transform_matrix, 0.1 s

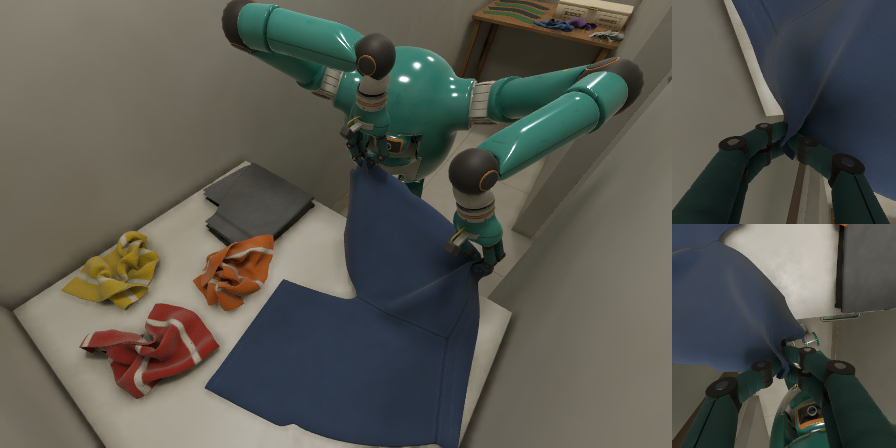R 391 -35 1044, -8 2 -100, -40 -92 1, 0, tips 0 -9 145, 12 5 145, -12 4 145. L 545 244 968, -1 37 -93, -60 -74 -29, 0, tips 0 11 145, 12 -2 146, -12 -3 146. Base. Camera 967 52 1490, -63 -17 -76, -29 96 2
right matrix: 0.915 -0.396 -0.078 0.391 -0.396 -0.918 0.024 -0.035 -0.081 0.009 -0.997 1.044; gripper: 0.000; thumb: 0.000 -0.009 0.145; index: 0.012 0.005 0.145; middle: -0.012 0.004 0.145
left matrix: 0.799 -0.601 -0.013 0.545 -0.554 -0.744 0.374 0.244 -0.235 -0.291 -0.927 0.968; gripper: 0.000; thumb: 0.000 0.011 0.145; index: 0.012 -0.002 0.146; middle: -0.012 -0.003 0.146
base: 0.000 0.000 0.000

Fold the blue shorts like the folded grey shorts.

right matrix: 0.914 -0.396 -0.085 0.386 -0.395 -0.918 0.029 -0.034 -0.089 0.007 -0.996 1.060; thumb: 0.000 0.017 0.129; index: 0.012 -0.013 0.135; middle: -0.012 -0.016 0.135
left matrix: 0.808 -0.589 -0.022 0.535 -0.534 -0.747 0.396 0.246 -0.250 -0.308 -0.918 0.981; thumb: 0.000 -0.016 0.129; index: 0.012 0.019 0.134; middle: -0.012 0.017 0.134
